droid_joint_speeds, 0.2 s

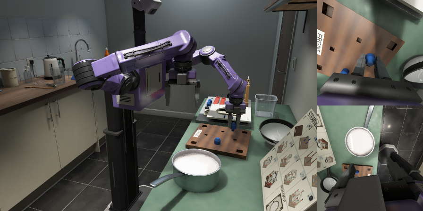R joints 154 72 50 113 66 131 -117, 410 -345 303, 0 0 -100, -96 -29 0, 94. L joints 107 12 59 76 -42 -82 5, 555 43 79, -1 1 -100, 96 29 -1, 28. Torso joints 765. Base. Camera 684 -1131 578, -40 86 -32, 91 42 -2

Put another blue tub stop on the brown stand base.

[0.00, 0.00, 0.00, 0.01, 0.00, 0.00, 0.01, 0.00, -0.28, -0.45, 0.12, -0.66, -0.01, -0.10, -0.40, 1.00, 0.001, 0.000, 0.000, 0.00]
